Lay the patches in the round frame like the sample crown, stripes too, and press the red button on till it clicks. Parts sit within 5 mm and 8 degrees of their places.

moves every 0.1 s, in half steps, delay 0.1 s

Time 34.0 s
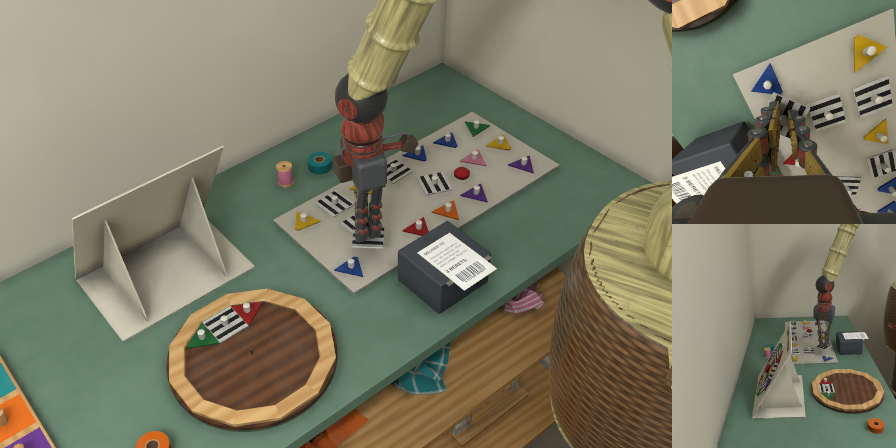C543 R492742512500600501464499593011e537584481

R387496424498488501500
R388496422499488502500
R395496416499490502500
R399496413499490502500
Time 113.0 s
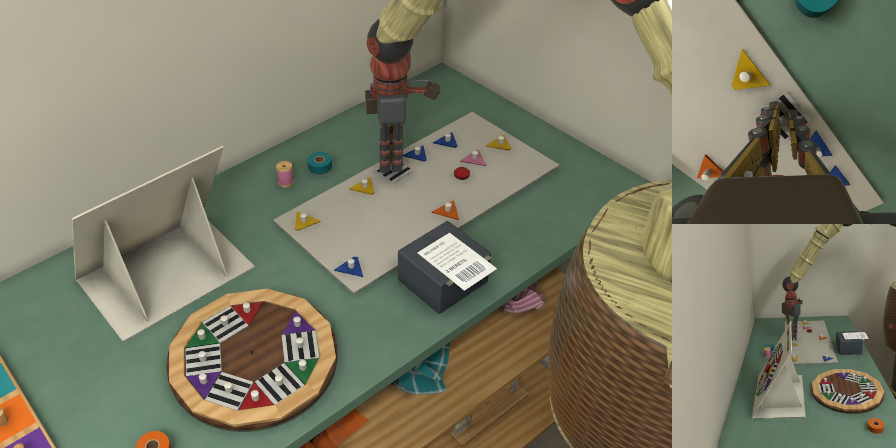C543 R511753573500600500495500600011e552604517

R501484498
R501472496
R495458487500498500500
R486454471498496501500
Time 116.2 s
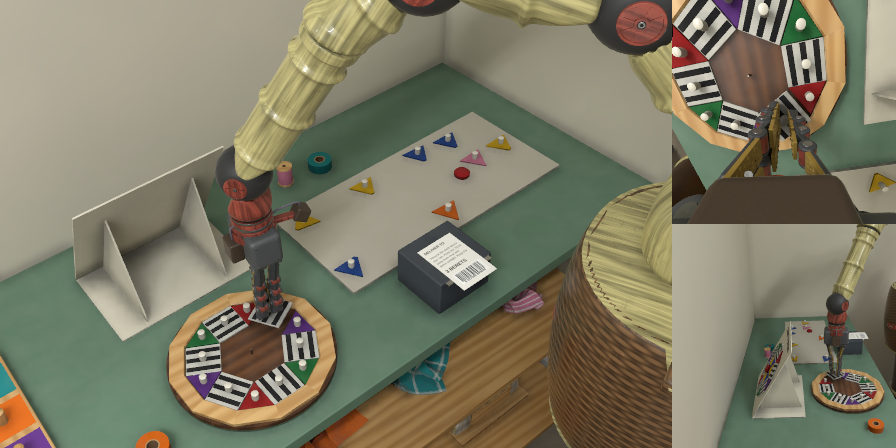C543 R455747475500600500450500586011e519595460

R502496501
hold
R502502501
R502512501
R502518501
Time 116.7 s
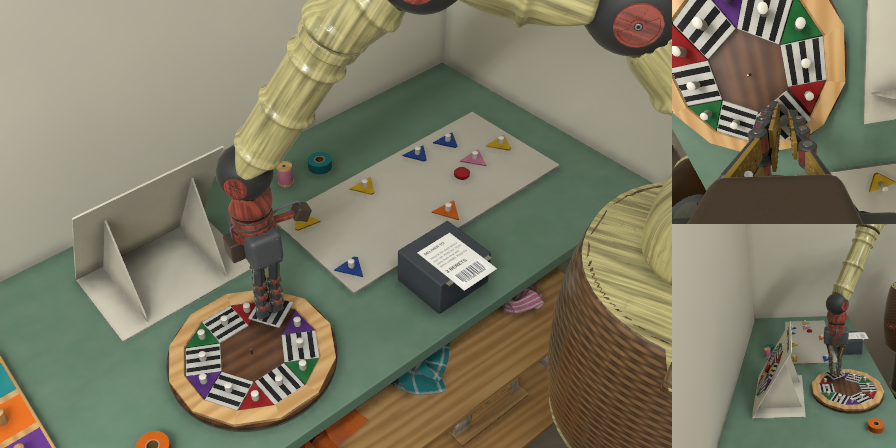C543 R455748475501600500450500586011e518596460

R502520501
R502514501501500502500
R503506503
R505498503501500502513
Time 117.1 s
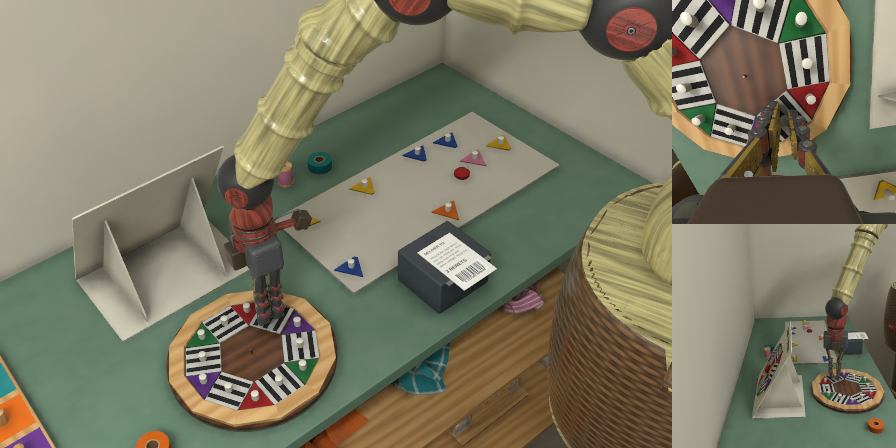C543 R455752475500600500450500586011e517598460

hold
hold
hold
hold
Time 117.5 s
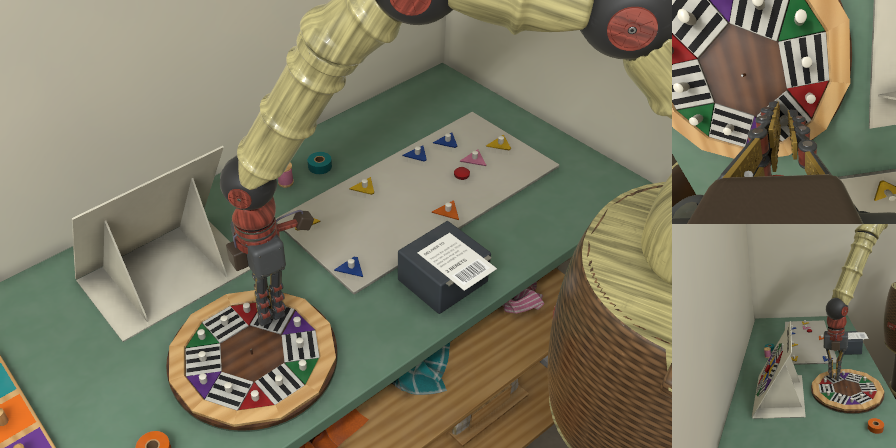C543 R455752476500600500450500586017e517598461

R502498501
hold
hold
hold
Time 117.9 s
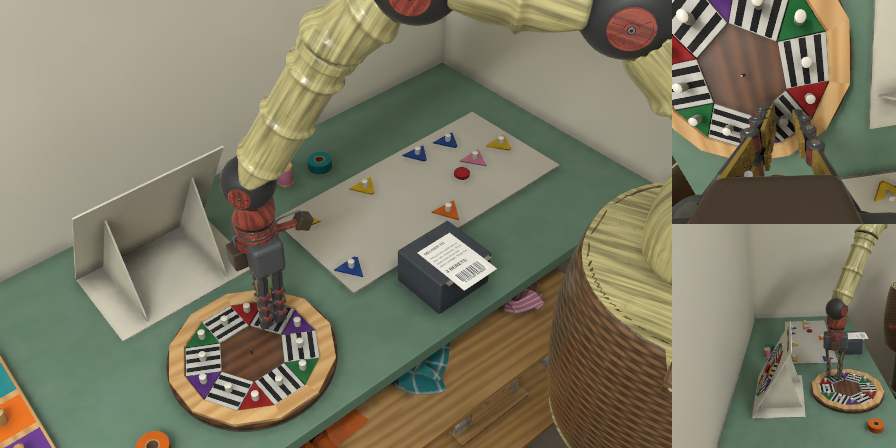C543 R455752476500600500450500586024e517598461

hold
R502484499
R504472501
R509460510500502500500
R519458524
R535460553500504500500
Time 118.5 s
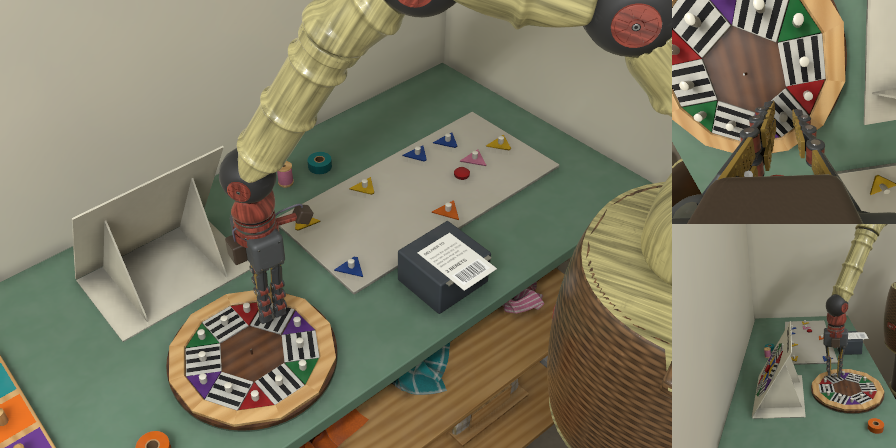C543 R457746478500600500451500587024e520593461

R552468579500508500500
R568482602499510498500
R573492613499510498500
R574496617500510500500
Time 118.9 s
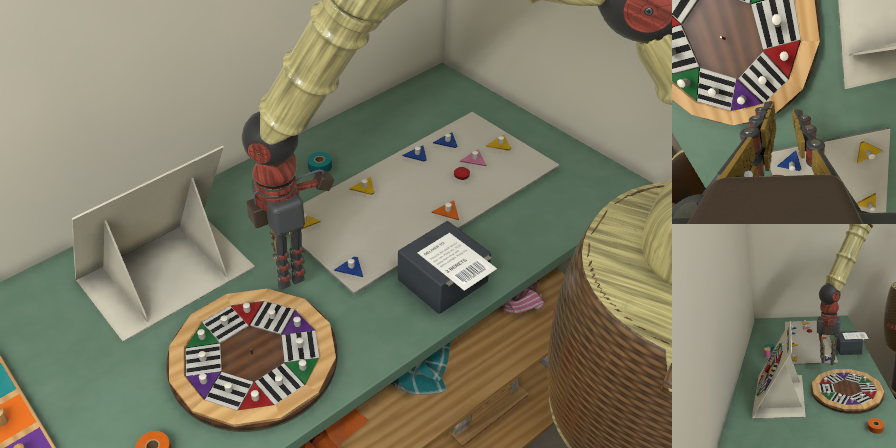C543 R469742498500600500456500590024e527588473

R574496617502510499500
R576496615502510499500
R576496615502510499500
R576498616502508499500
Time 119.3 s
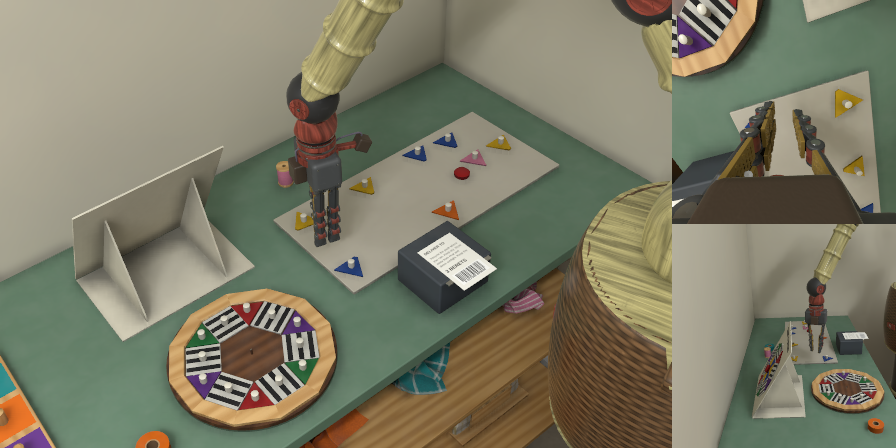C543 R484742522499600499463500593024e536587488

R575498619502508499500
R575498619502510499500
R574496617501510498500
R576498616501510498500
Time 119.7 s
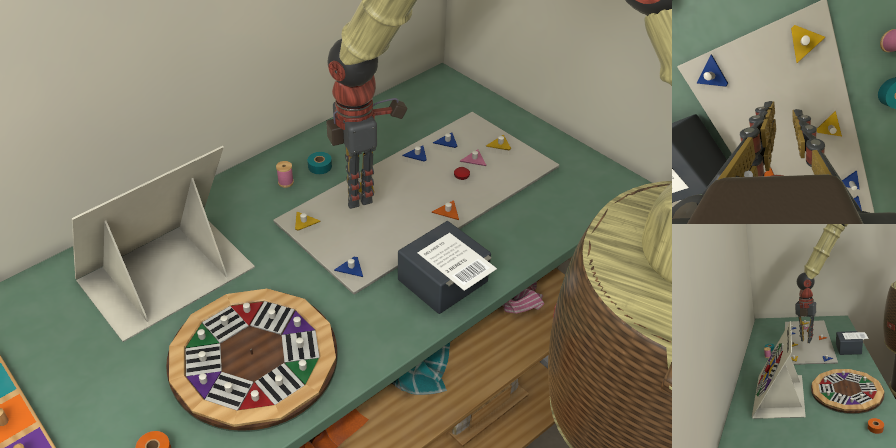C543 R500742546500600499469501595024e546589502

R574498617502510499500
R574504617502510499500
R574510615502510499500
R569514604502510499500
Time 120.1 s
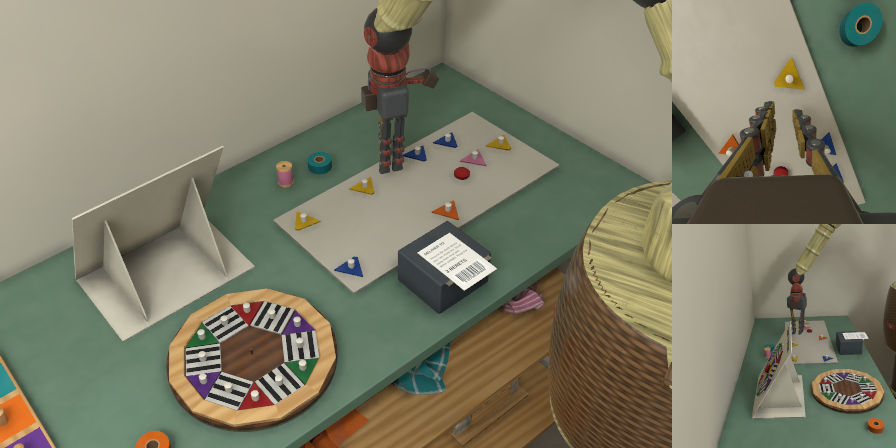C543 R515743571500600499476501597024e556595515

R559516590504508499500
R539512562504506499500
R522506536
R507500513
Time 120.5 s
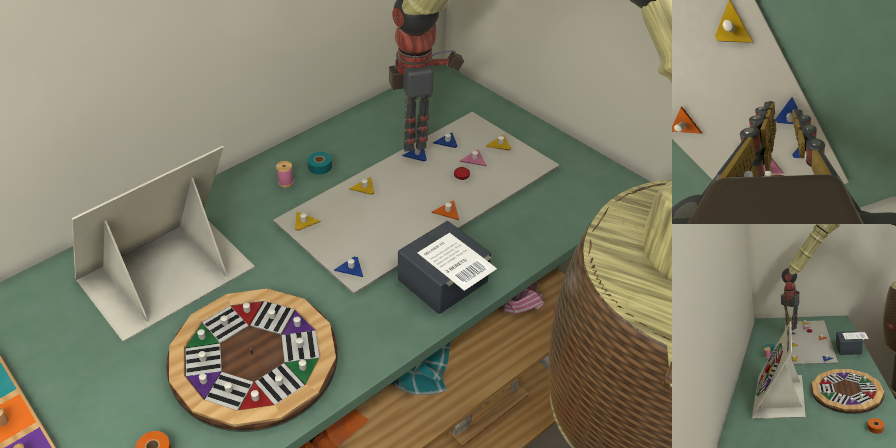C543 R525747586500600499481501598024e561601523

hold
hold
hold
hold
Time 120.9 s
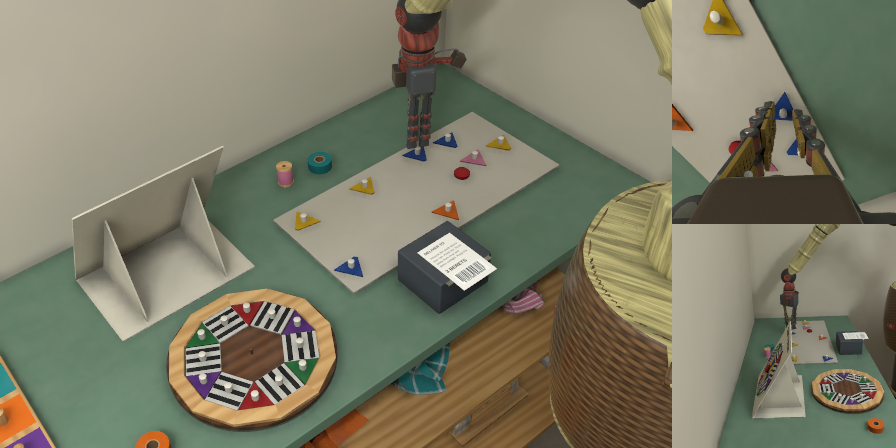C543 R525747586500600500481500598024e561601523

hold
R499496496
hold
hold
hold
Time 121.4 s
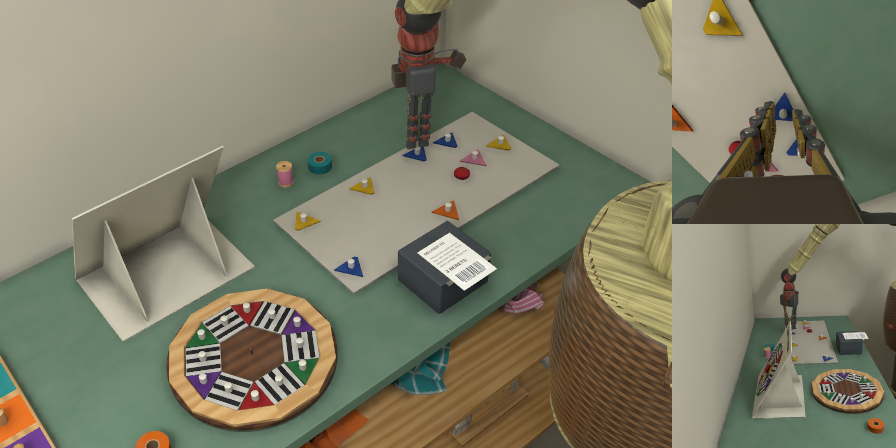C543 R525747586500600500481500598024e561601523

R501506496
R501516496
R501524496
R499524498500500500483
R501518496
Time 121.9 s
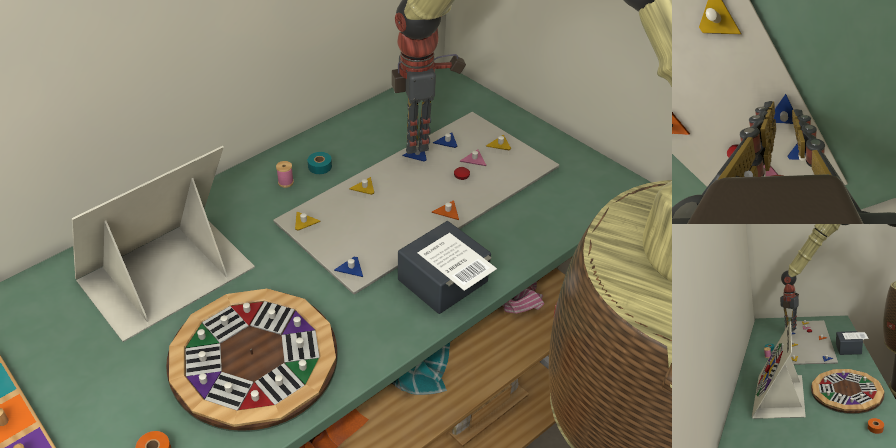C543 R525751586500600500481500598024e561605524

R501508496
R499498498
hold
hold
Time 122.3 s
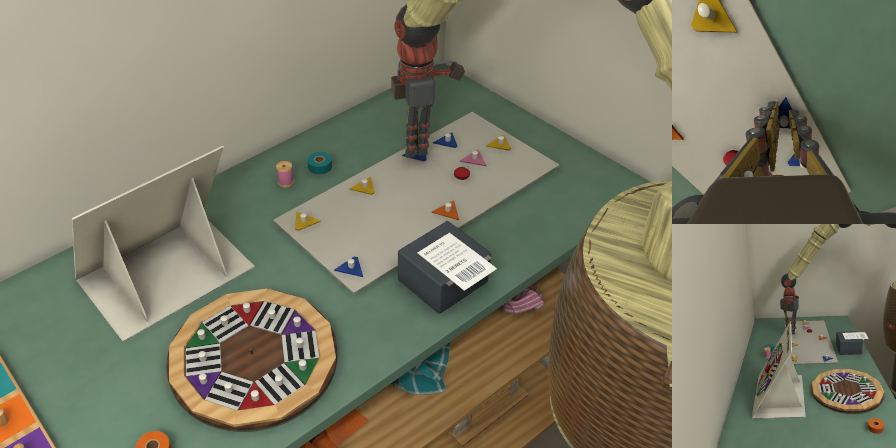C543 R525753586500600500481500598012e560606524

hold
hold
R501484498500500500504
R501470496
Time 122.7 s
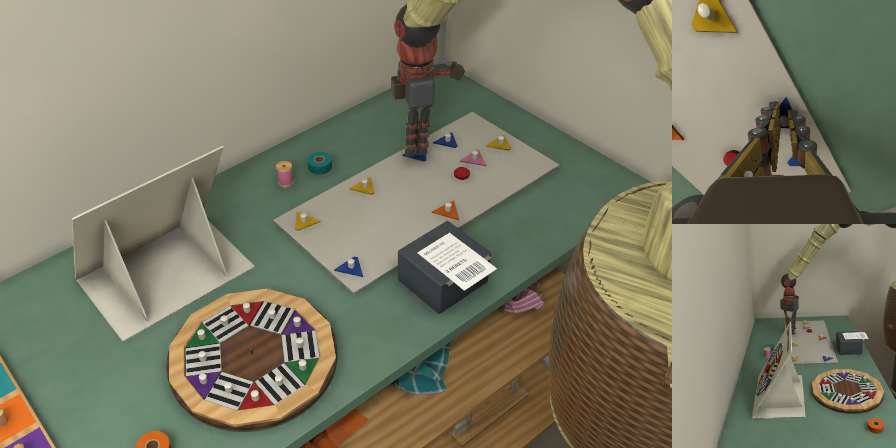C543 R525753586500600500481500598011e560606524

R495456487
R484454471
R465456445
R448464419500498500500
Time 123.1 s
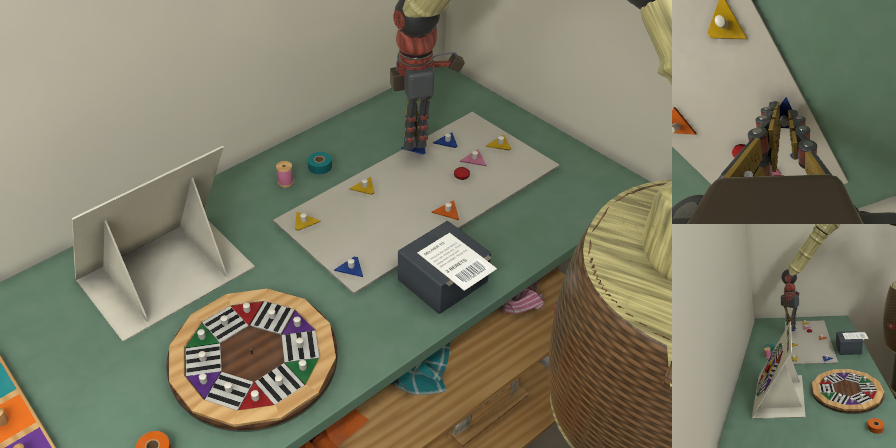C543 R521744580500600500481500598011e559598519

R434480397
R424490385
R423498382498498501500
R424496384
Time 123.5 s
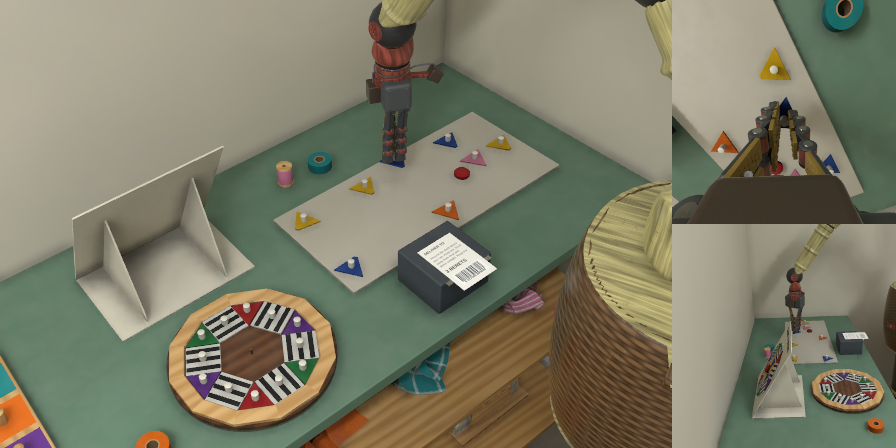C543 R506742558500600501479499598011e550591507

R425496381498498501500
R423496382
R424496384498498501500
R424496384
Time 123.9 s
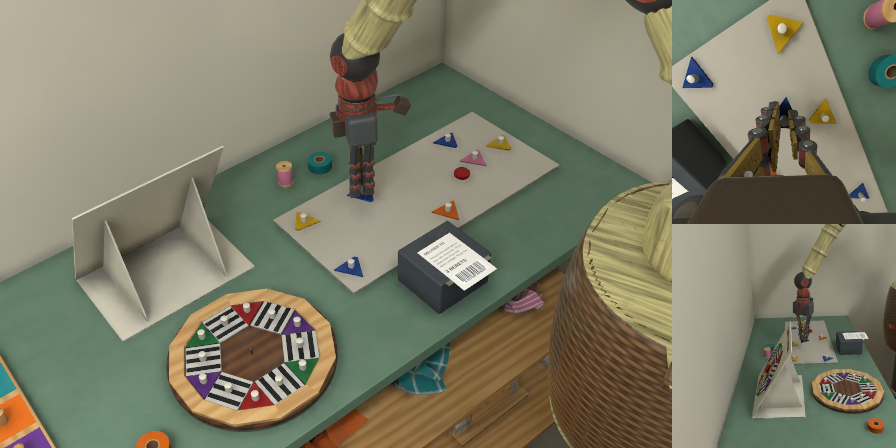C543 R492742537500600501478499598011e540589493

R424498384498498501500
R424498384
R424498384499498502500
R426498383499496502500
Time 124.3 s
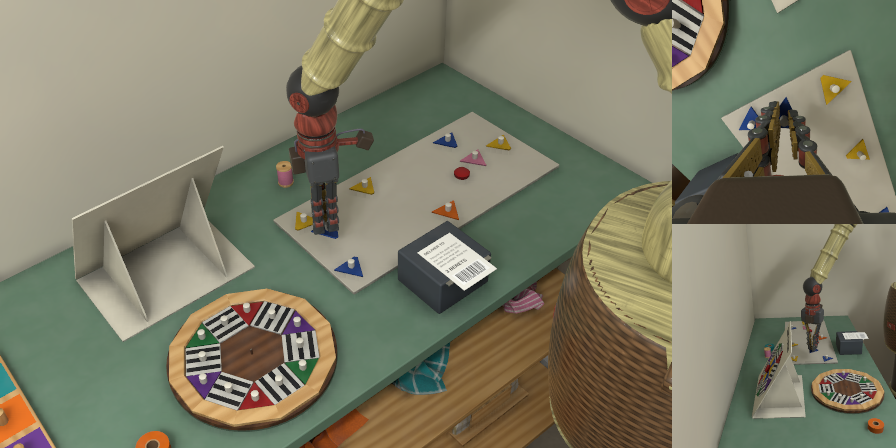C543 R475742512501600501477499597011e530589479

R426498383
R424498385498498501500
R422502386
R425510387498498501500
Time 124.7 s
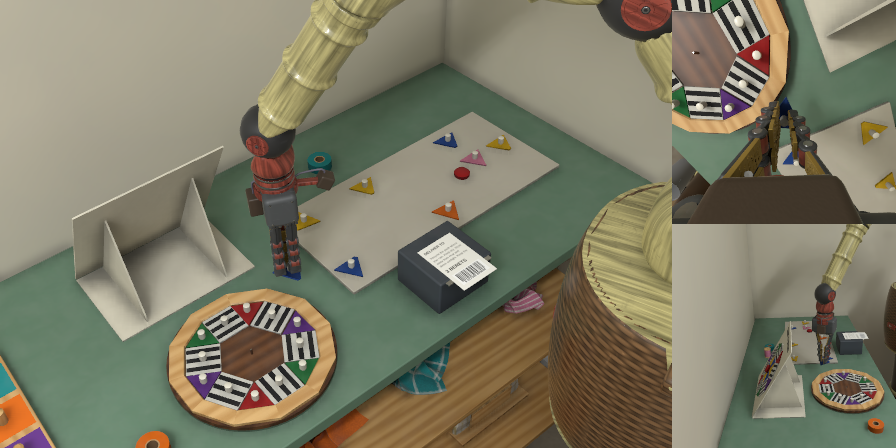C543 R459742488501600501475499597011e521592464

R431516394
R441518408497498503500
R458512436
R478506464
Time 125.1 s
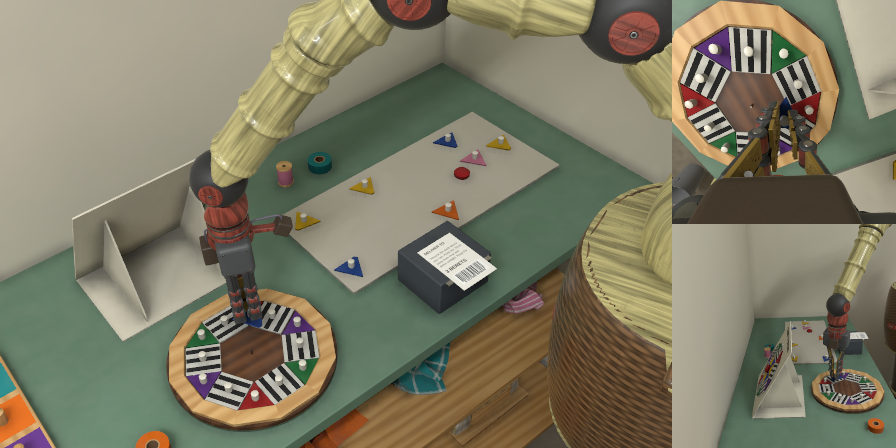C543 R445746466501600501474500597011e514599453

R493500487
R499498498
hold
hold
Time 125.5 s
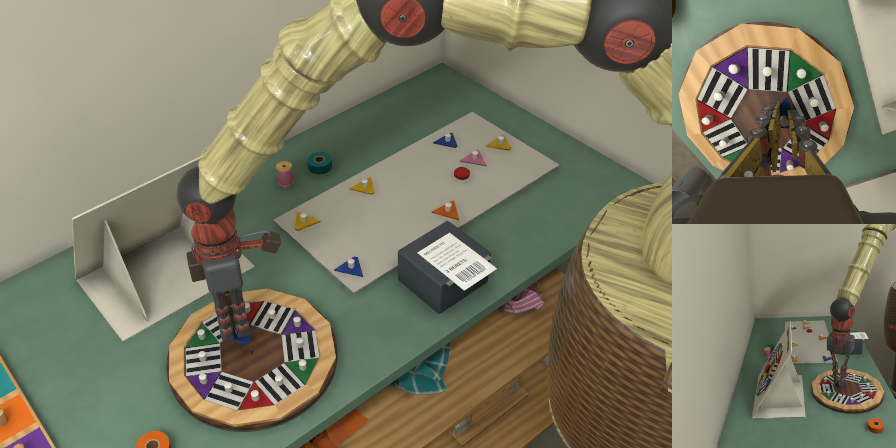C543 R443747463500600500474500597011e514600453

R502496499
hold
R504494501
R505494503
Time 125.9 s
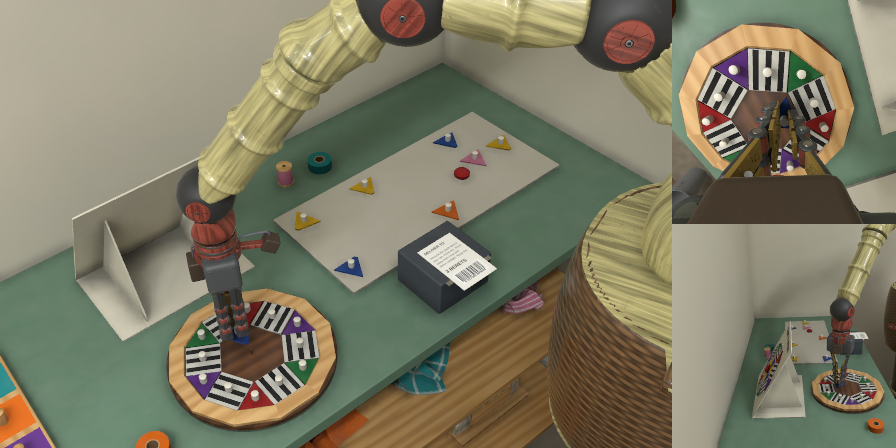C543 R443747463500600500474500597011e514600453

hold
hold
hold
R504508501500498500500
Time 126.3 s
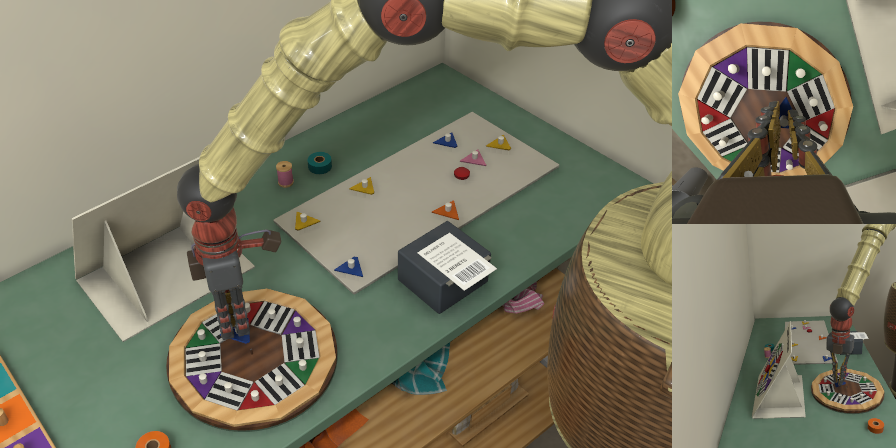C543 R443747464500600500474500597011e514600453

R504518501
R504522501
R500516500
R501508502
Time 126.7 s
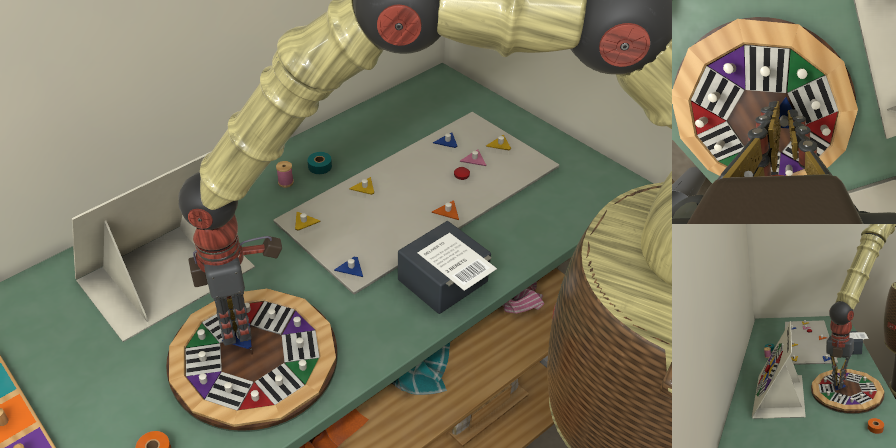C543 R443751464500600500473500596011e512603453

R499502504501500502513
Re484510502
R502498501500500500500
hold
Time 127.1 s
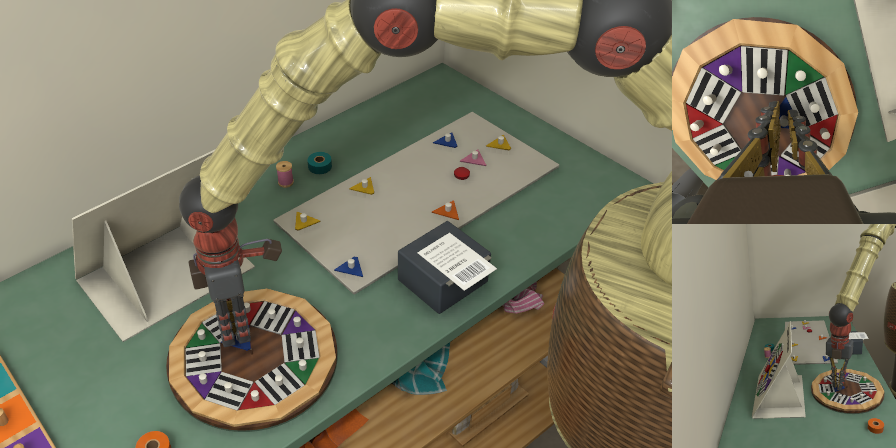C543 R442752464500600500473500596013e512603453

hold
hold
hold
hold
R502484501
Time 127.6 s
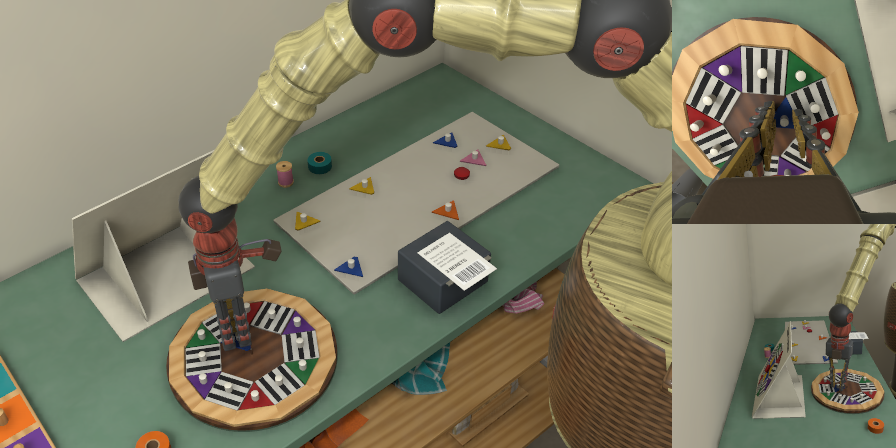C543 R442752464500600500473500596024e512604453

R503472503
R507460511
R517458525500502500500
R532460552500506500500
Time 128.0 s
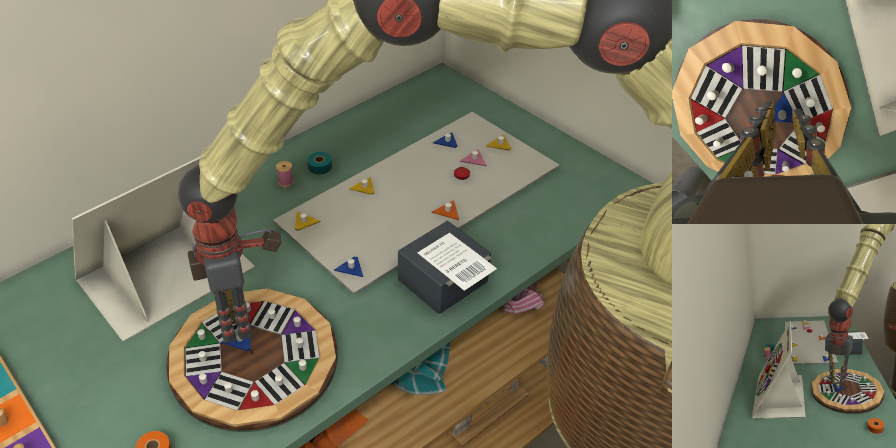C543 R444746466500600500474500596024e514598454

R548468578500510500500
R557480601500514500500
R564490611500514500500
R567496615499514498500
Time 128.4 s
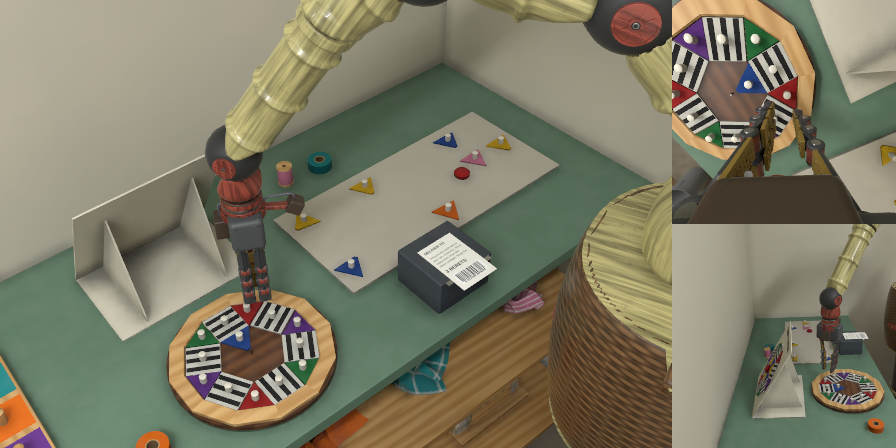C543 R456742489500600499483500599024e521592466

R567498615501514498500
R565496615502514499500
R567496615502514499500
R568496617502514499500
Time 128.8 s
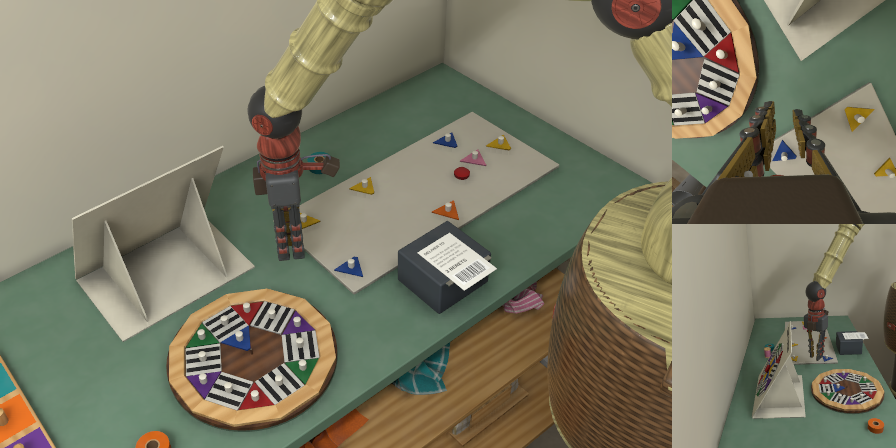C543 R470742513500600499494501600024e528591480

R568498617502514499500
R565498615502514499500
R565498615502514499500
R565502615502512499500
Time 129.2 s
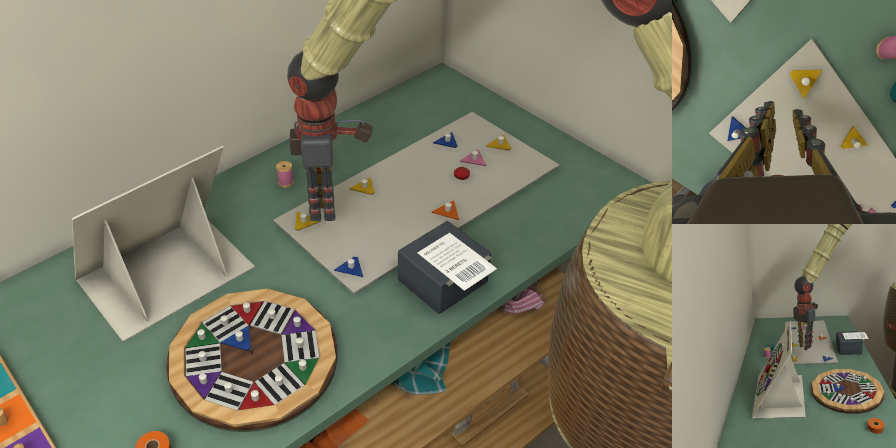C543 R483742538500600500504500600024e536592494

R565510613502514499500
R561516606502512499500
R553516592502510499500
R537512563502508499500
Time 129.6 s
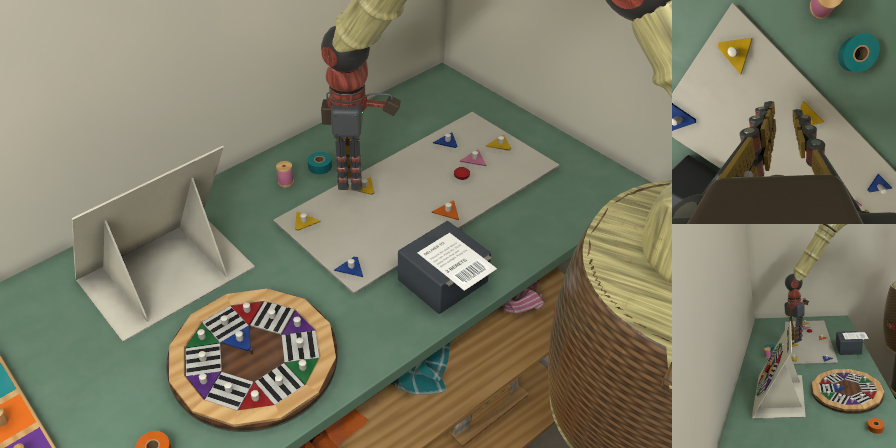C543 R495746559500600499512501599024e543597507

R522506536
R509500512502502499500
hold
hold
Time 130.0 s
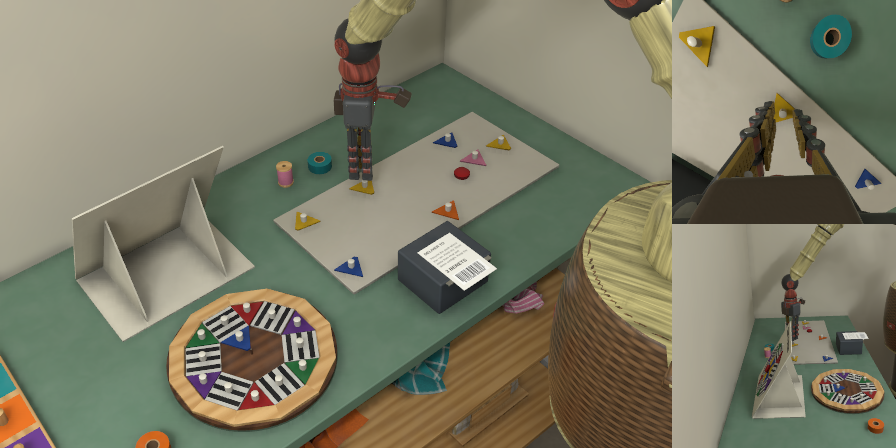C543 R497746562500600500514500599024e545599509

hold
hold
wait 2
R499498496
hold
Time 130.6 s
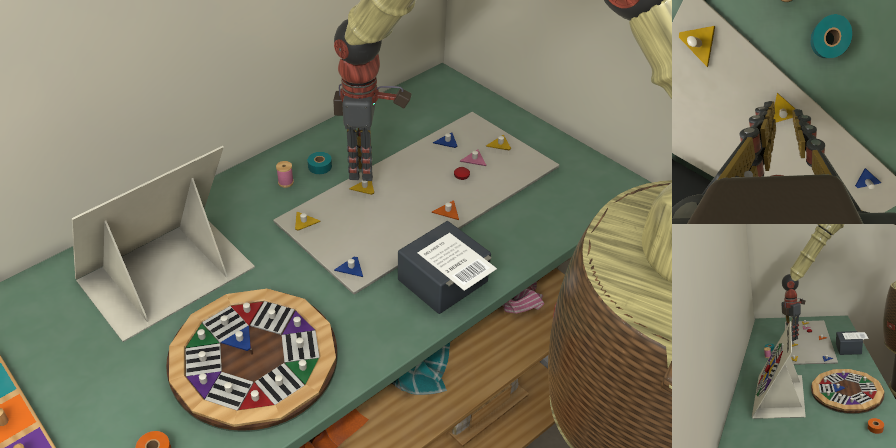C543 R497747562500600500514500599024e545599509

hold
hold
R502504499
R502514499
R502524499
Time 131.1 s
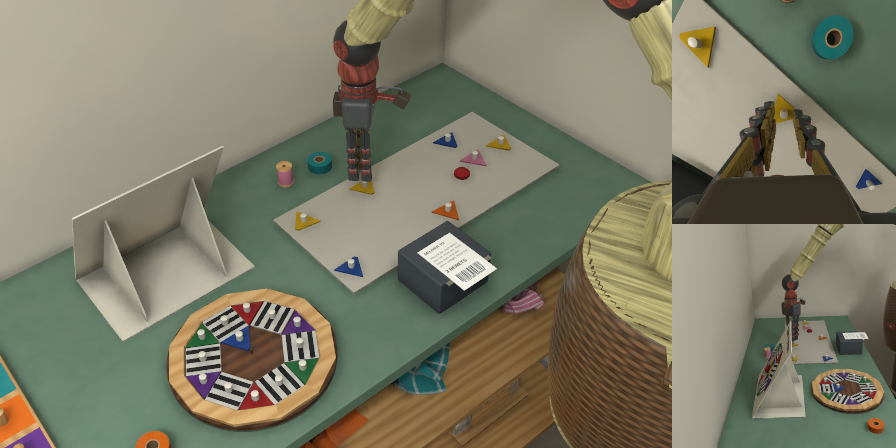C543 R497748561500600500514500599024e544601510

R502526499500500500483
R501518498
R501508498
hold
